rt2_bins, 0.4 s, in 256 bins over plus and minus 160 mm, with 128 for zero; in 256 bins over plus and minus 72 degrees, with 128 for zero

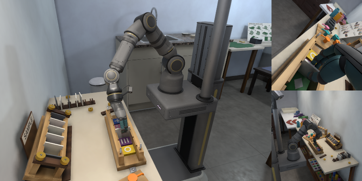R 406 260 74, -5 4 -100, 4 100 4, 15, tips 12 26 104, 19 53 105, 6 53 105. Base. Camera 532 837 540, -27 -86 -44, -96 29 1

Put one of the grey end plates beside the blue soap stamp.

0 151 101 158 129 129 114 218 128 128 128 128 128 128 128 128 128 128 128 128
